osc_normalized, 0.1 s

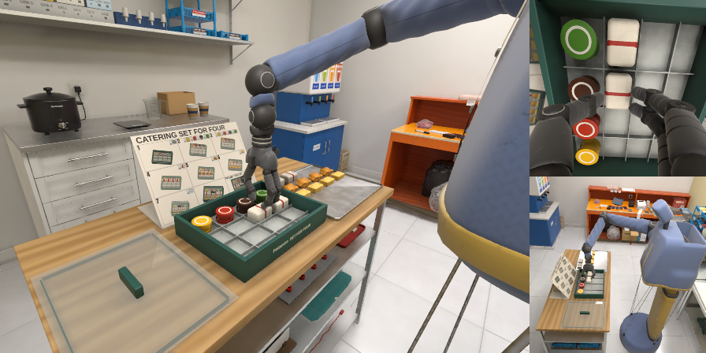R 686 -143 81, 0 0 -100, -100 -6 0, 42, tips 0 -33 176, 15 31 178, -15 31 178. Base. Camera 132 407 471, 65 -66 -37, -71 -71 3

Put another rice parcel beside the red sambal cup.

[0.031, -0.066, 0.063, 0.000, 0.000, 0.000, 0.49, 0.000, 0.019, 0.000, 0.000, -0.011, -0.002, 0.000, -0.021, -0.001, 0.000, 0.000, 0.000]
